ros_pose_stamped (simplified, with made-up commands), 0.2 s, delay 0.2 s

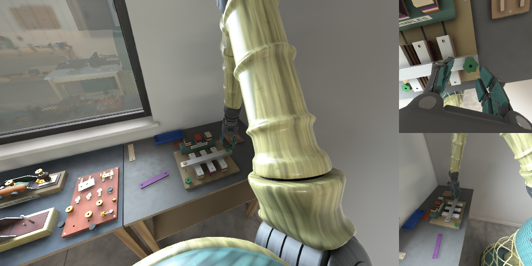R 570 -543 147, 0 0 -100, -64 -77 0, 58. Base. Camera 121 -48 757, 65 -43 -63, -55 -83 0
pose: {position: {x: 0.5699, y: -0.5429, z: 0.1474}, orientation: {x: 0.940, y: -0.340, z: -0.002, w: 0.001}}
gripper: {position: 0.0577}
base: {forward: 0.0000, left: 0.0000, turn_left: 0.000}

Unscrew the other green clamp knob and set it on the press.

pose: {position: {x: 0.5710, y: -0.5573, z: 0.1160}, orientation: {x: 0.890, y: -0.457, z: 0.001, w: 0.003}}
base: {forward: 0.0001, left: 0.0000, turn_left: 0.000}
